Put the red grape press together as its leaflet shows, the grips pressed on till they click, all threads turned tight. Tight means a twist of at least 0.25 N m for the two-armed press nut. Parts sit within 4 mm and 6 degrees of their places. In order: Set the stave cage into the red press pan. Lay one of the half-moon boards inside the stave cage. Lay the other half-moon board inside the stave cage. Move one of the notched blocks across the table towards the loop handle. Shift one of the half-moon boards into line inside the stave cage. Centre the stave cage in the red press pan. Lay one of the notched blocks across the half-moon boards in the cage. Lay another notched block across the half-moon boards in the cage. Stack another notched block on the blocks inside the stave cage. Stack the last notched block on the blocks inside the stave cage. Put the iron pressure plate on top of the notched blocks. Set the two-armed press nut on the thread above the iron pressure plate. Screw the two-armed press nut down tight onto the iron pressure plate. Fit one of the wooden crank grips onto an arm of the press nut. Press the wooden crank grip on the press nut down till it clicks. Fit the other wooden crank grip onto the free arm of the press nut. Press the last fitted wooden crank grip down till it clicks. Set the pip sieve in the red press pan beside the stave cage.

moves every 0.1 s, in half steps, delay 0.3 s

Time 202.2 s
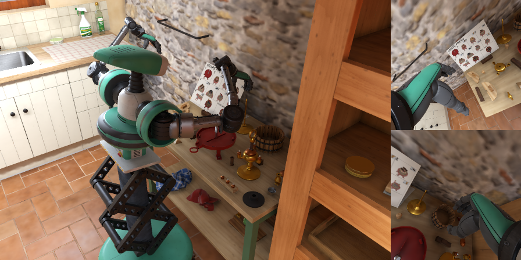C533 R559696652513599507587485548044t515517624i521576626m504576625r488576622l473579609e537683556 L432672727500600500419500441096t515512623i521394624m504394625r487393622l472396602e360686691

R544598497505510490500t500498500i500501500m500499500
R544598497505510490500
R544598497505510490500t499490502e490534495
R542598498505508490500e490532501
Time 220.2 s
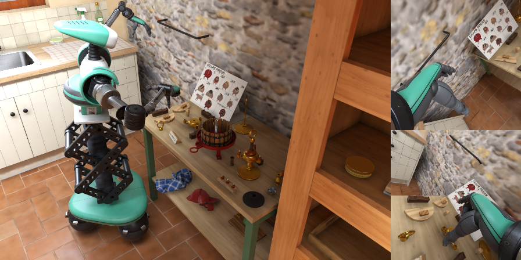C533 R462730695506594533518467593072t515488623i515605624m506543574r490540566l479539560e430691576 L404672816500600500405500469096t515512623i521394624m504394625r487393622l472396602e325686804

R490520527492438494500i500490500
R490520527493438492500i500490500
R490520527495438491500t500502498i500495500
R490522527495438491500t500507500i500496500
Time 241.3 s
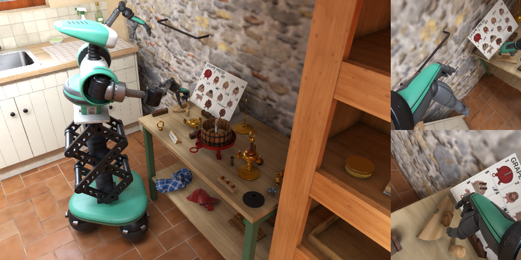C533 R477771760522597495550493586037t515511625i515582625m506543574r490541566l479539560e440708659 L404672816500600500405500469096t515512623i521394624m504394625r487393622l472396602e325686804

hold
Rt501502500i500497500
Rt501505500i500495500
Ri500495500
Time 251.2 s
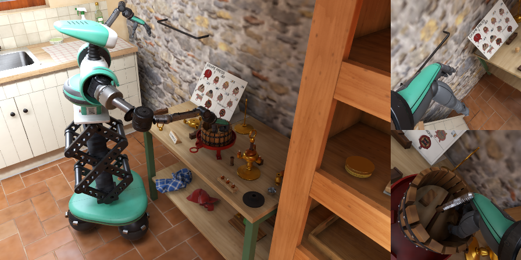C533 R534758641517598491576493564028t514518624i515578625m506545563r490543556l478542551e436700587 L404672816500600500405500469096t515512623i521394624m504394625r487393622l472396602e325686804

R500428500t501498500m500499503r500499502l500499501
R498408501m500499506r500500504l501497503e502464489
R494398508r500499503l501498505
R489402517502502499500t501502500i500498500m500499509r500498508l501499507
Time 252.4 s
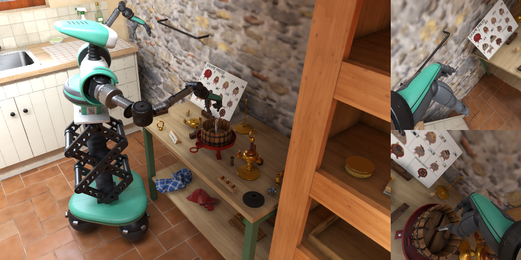C533 R523729659517598495580489559021t515521624i515572625m506543574r490540566l479539559e438692585 L404672816500600500405500469096t515512623i521394624m504394625r487393622l472396602e325686804

R470536595508508499500
R479534597506508500500
R487534596506506498500
R494534598508506497500
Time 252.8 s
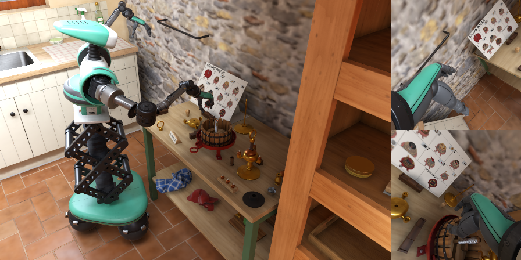C533 R514736678518598499582486555025t515519624i515575625m506543574r490540566l479539559e441696592 L404672816500600500405500469096t515512623i521394624m504394625r487393622l472396602e325686804

R500534597508506497500
R509534597505506496500e513518591
R513532597505508496500e509514597
R516532598508508497500e501514599
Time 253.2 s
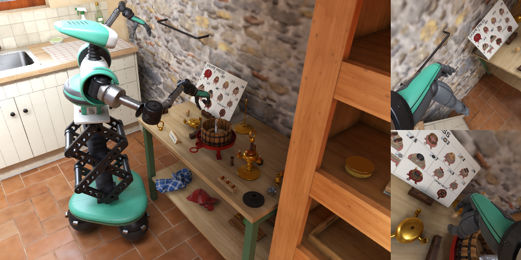C533 R511743700519598503585482550026t515519624i515575625m506543574r490540566l479539559e446703607 L404672816500600500405500469096t515512623i521394624m504394625r487393622l472396602e325686804

R515536597508506497500e494514602
R515538590505504496500
R509546562503504497500
R505550532
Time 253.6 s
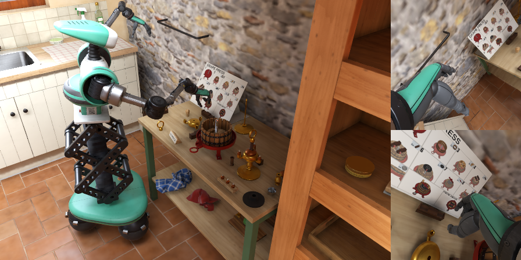C533 R513751721520598506587479544026t515519624i515575625m506543574r490540566l479539559e448707628 L404672816500600500405500469096t515512623i521394624m504394625r487393622l472396602e325686804

R503534509
hold
R501500497
hold
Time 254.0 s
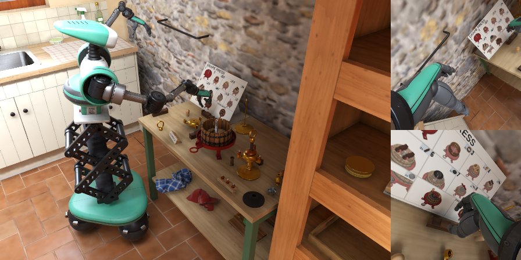C533 R515760735521597508588477541026t515519624i515575625m506543574r490540566l479539559e444709645 L404672816500600500405500469096t515512623i521394624m504394625r487393622l472396602e325686803

hold
R504520499
R508542497
R506556498
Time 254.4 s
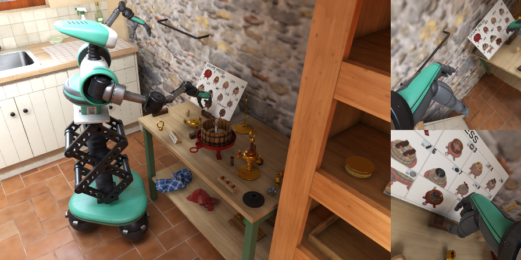C533 R515762735522597508588477541026t515519624i515575625m506543574r490540566l479539559e444710646 L404672816500600500405500469096t515512623i521394624m504394625r487393622l472396602e325686803

R502556499
R500546500
R498532501
R500516500
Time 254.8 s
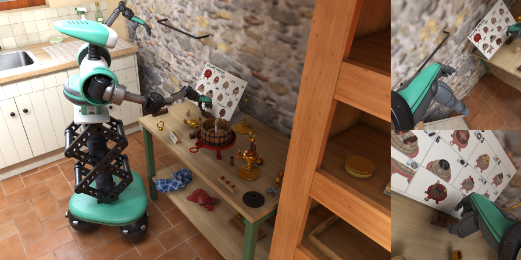C533 R516771735522597508588477541026t515519624i515575625m506543574r490540566l479539559e442712648 L404672816500600500405500469096t515512623i521394624m504394625r487393622l472396602e325686803

hold
hold
Rt500503500i500498500
Rt500505500i500496500
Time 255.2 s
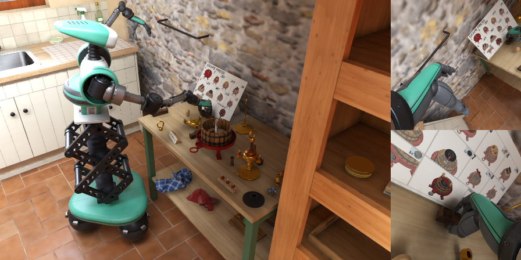C533 R517777735522597508588477541026t515519624i515575625m506543574r490540566l479539559e439715651 L404672816500600500405500469096t515512623i521394624m504394625r487393622l472396602e325686803

Rt500505500i500496500
Rt500504500i500496500
Rt500504500i500496500
Rt500504500i500496500
Rt500504500i500496500
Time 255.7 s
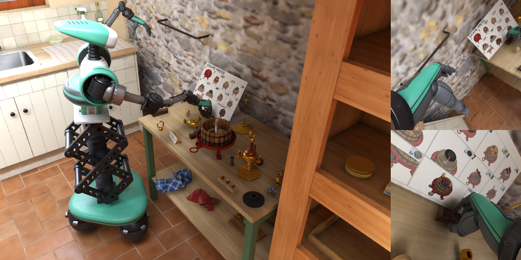C533 R517777735522597508588477541019t515523624i515572625m506543574r490540566l479539559e439715651 L404672816500600500405500469096t515512623i521394624m504394625r487393622l472396602e325686803

Rt500505500i500496500
Rt500505500i500495500
Rt500506498i500494498
Rt501513496i502486496m500500497r500500497l500500498
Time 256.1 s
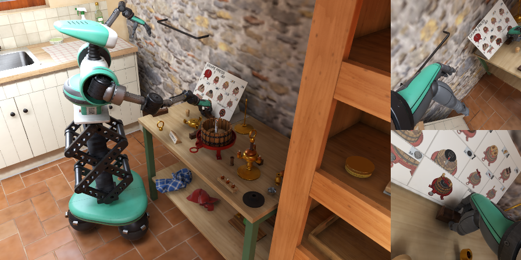C533 R517777735522597508588477541013t515528625i515568626m506543574r490540566l479539559e439715651 L404672816500600500405500469096t515512623i521394624m504394625r487393622l472396602e325686803

Rt502519493i503481493
Ri503482494m500500497r500500497l501500497
Rt501519494i502481494m500500497r500500497
Rm500500497l501501498
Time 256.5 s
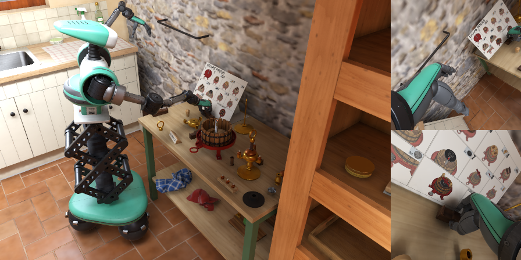C533 R517777735522597508588477541010t515529624i516566625m506543572r490540563l479539558e439715651 L404672816500600500405500469096t515512623i521394624m504394625r487393622l472396602e325686803

Rm500500497r500500497l500500498
hold
R500496500i503482494m500500497r500501497l500500498
R500480500
R501460496e517486477
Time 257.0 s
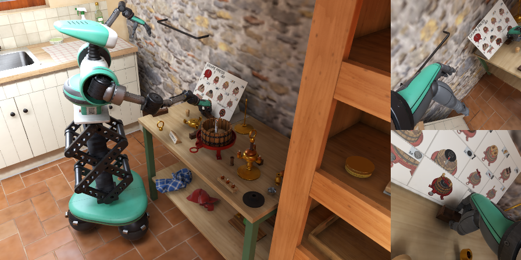C533 R517777735522597508588477541010t515529624i515565625m507543568r490540561l479540555e439715651 L404672816500600500405500469096t515512623i521394624m504394625r487393622l472396602e325686803

R504436482m500501498r499501498l500501498e525478457
R507422466e528474441
R512414449501498502500
R514420438m500501499r500502499l500501499
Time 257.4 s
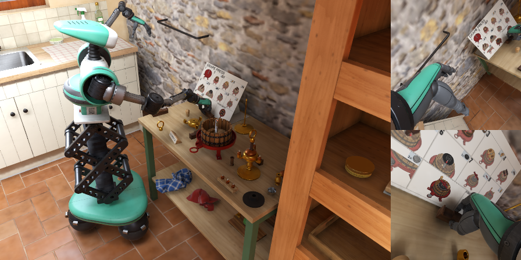C533 R517773735522597508588477541010t515529624i515565625m507543565r490541558l479540553e441713649 L404672816500600500405500469096t515512623i521394624m504394625r487393622l472396602e325686804

R517422433499500503500
R516424431
R516422431499500503500
R515424429
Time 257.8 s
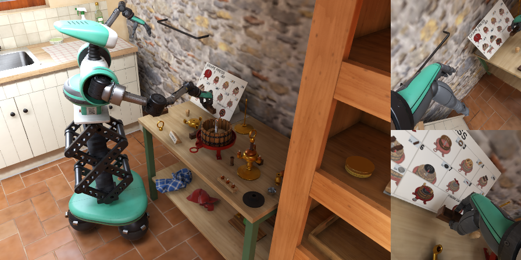C533 R519756725522597509588477542011t515529624i515565625m507545564r490542556l478541551e447708635 L404672816500600500405500469096t515512623i521394624m504394625r487393622l472396602e325686804

R518428424499498503500e503464437
R518434419e501464438
R519442417499500503500e495470438
R518452413499500504500
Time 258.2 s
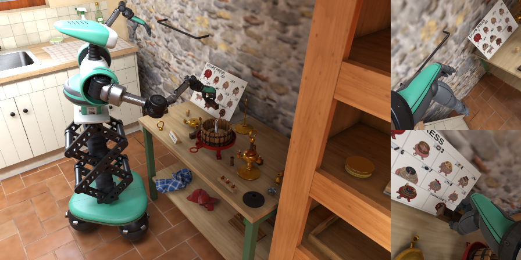C533 R522738709520598508588478542011t515529624i515565625m507545563r490543556l478542551e449700618 L404672816500600500405500469096t515512623i521394624m504394625r487393622l472396602e325686803

R521460408
R521474403499500503500
R520490400
R522502399499500503500
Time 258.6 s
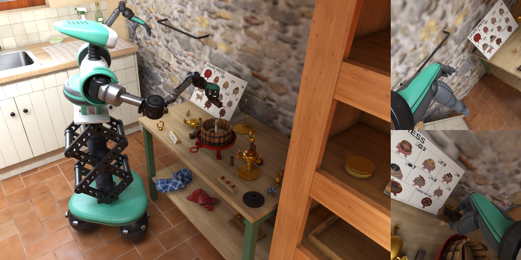C533 R526727693519598508588480543011t515529624i515565625m507545563r490543556l478542551e448696608 L404672816500600500405500469096t515512623i521394624m504394625r487393622l472396602e325686804

R522508401e475490447
R520516406
R513530434
R507540466501500502500
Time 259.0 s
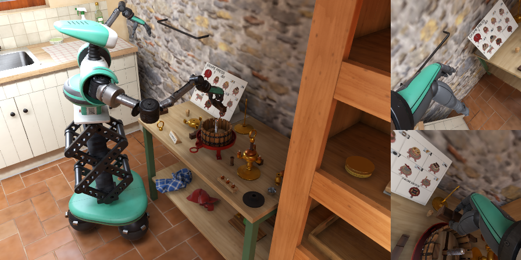C533 R531725669517598507588481543011t515529624i515565625m507545563r490543556l478542551e442694592 L404672816500600500405500469096t515512623i521394624m504394625r487393622l472396602e325686804

R502530489
hold
R500500500
hold
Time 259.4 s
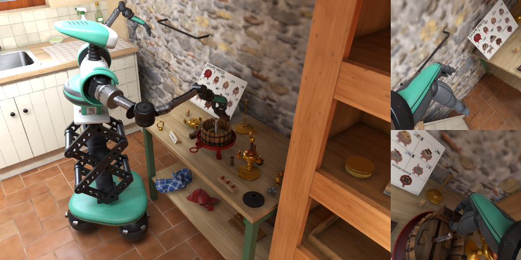C533 R533731657517598508589482543011t515529624i515565625m507545563r490543556l478542551e439694588 L404672816500600500405500469096t515512623i521394624m504394625r487393622l472396602e325686804

hold
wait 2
R499480503
R492462507
R467460526
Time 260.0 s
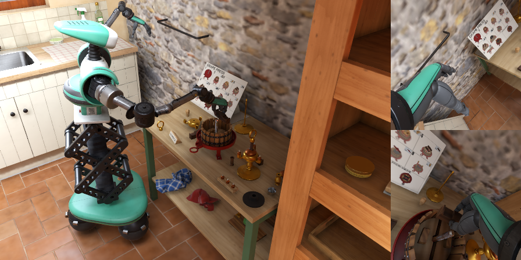C533 R533732656516598508589482543011t515529624i515565625m507545563r490543556l478542551e439695588 L404672816500600500405500469096t515512623i521394624m504394625r487393622l472396602e325686804

R441470548498500501500
R426480562497500499500
R421488566
R420496567498500501500e505498507
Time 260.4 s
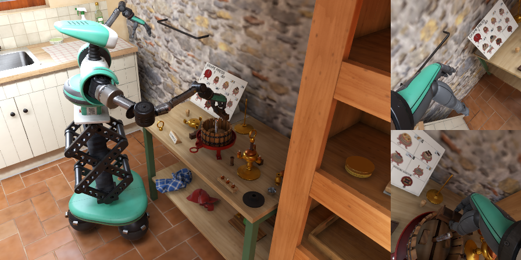C533 R530727659516598508589482543011t515529624i515565625m507545563r490543556l478542551e439694587 L405672816500600500405500469096t515512623i521394624m504394625r487393622l472396602e325686804

R420500568
R422508568
R421518566498498501500t500519494
R423528563
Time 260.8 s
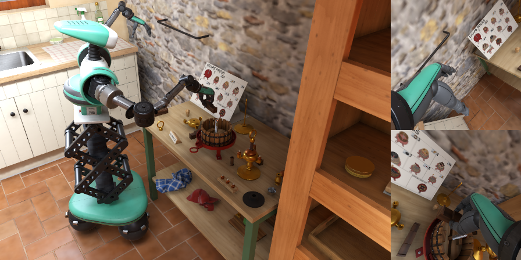C533 R514724673517598506589482543011t515529624i515565625m507545563r490543556l478542551e439694587 L404672816500600500405500469096t515512623i521394624m504394625r487393622l472396602e325686804

R426538562498500501500
R430546561e514524540
R431554558498500501500e512526540
R435558555
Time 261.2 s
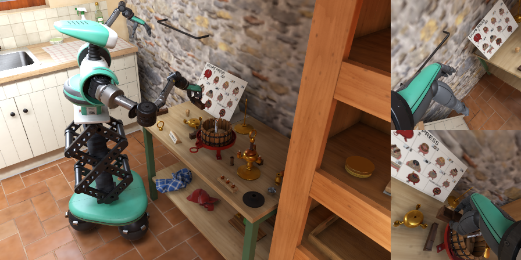C533 R497728687517598505588483544011t515529624i515565625m507545563r490543556l478542551e441697593 L404672816500600500405500469096t515512623i521394624m504394625r487393622l472396602e325686804

R438562552498500501500
R439566549
R441568548497500499500
R441570550
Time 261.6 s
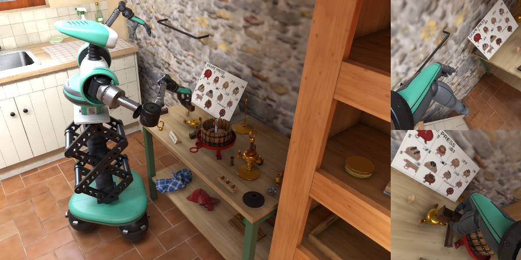C533 R483739700517598504588483544011t515529624i515565625m507545563r490543556l478542551e444703601 L404672816500600500405500469096t515512623i521394624m504394625r487393622l472396602e325686804

R441570550e493538553
R443572548e491536552
R447572542e486536550
R463568528498500501500
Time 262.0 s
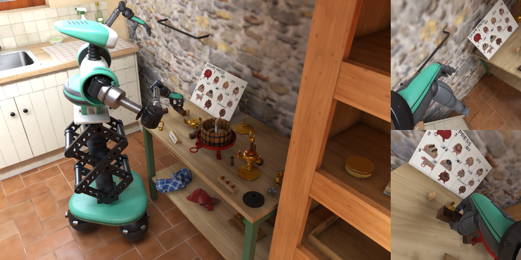C533 R470754710517598502588484544011t514529624i515565625m507545563r490543556l478542551e443713612 L404672816500600500405500469096t515512623i521394624m504394625r487393622l472396602e325686804

R482558515
R493542505
R498526501500498500500
R500518500
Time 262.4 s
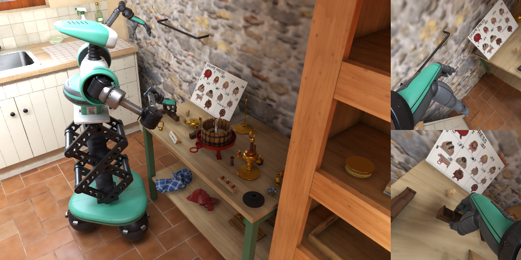C533 R459771719517599501589484544011t514529624i515565625m507545563r490543556l478542551e440721623 L404672816500600500405500469096t515512623i521394624m504394625r487393622l472396602e325686804

R500512500
R500506500
hold
hold
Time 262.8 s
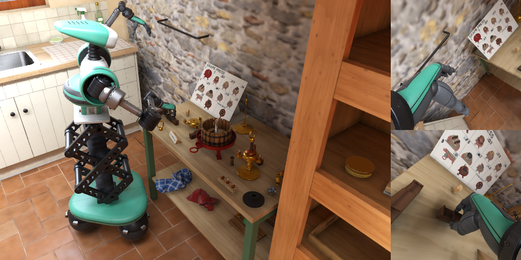C533 R459777720517599501588484544011t514529624i515565625m507545563r490543556l478542551e439723623 L404672816500600500405500469096t515512623i521394624m504394625r487393622l472396602e325686804

hold
hold
R500500500t501515496i502486496
Rt500505499i501495499
Rt500499500i500501500
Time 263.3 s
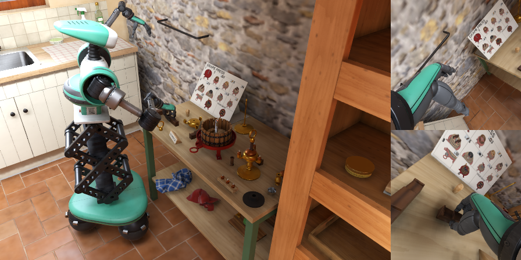C533 R459778720517599501588484544011t514529624i515565625m507545563r490543556l478542551e438723623 L404672816500600500405500469096t515512623i521394624m504394625r487393622l472396602e325686804

Rt500499500
Rt500499500i500502500
Rt500498500i500502500
Rt500497500i500503500
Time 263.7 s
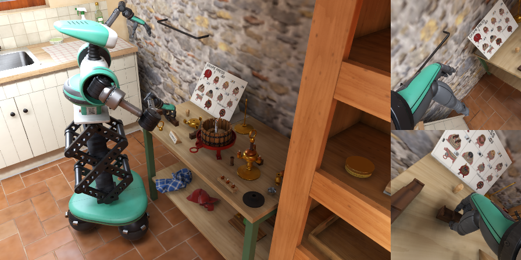C533 R459778720517599501588484544014t514527624i515567625m507545563r490543556l478542551e438723623 L404672816500600500405500469096t515512623i521394624m504394625r487393622l472396602e325686804

R500500500t500497500m500500501
Rt500497500m500499505r500499502l500499501
Rm500498507r500498506l501498505
R500496500t501498500i500501500m500499508r500498504
R499480498m500500506r500498506l501498504
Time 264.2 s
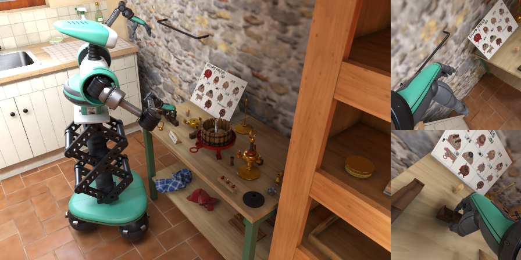C533 R459778720517599501588484544018t514524624i515570625m507545564r490543556l478542551e438723623 L404672816500600500405500469096t515512623i521394624m504394625r487393622l472396602e325686804

R503460497m500500502r500499505l501499503
R516440484m500500502e519472481
R531430468t500503500i500498500r500500503l500500503e521460463
R548434449500498500500t500509500i500493500e516458443
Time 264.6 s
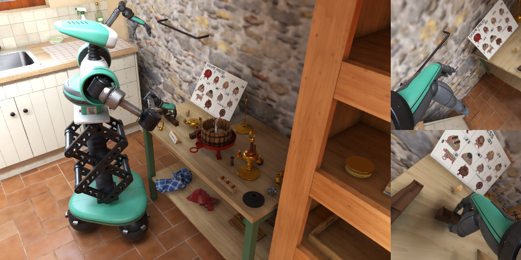C533 R459775720517599501588484544020t515522624i515571625m507543573r490540562l479539556e439723623 L404672816500600500405500469096t515512623i521394624m504394625r487393622l472396602e325686804

R560446436499496503500t500512500i501489500e509458429
R566456430499496503500t500511500i501489500e504458427
R567454432499496503500t500502500i500498500e498456429
R567454432499496503500t501508498i501492498m500500499r500500498l500501499e493456432
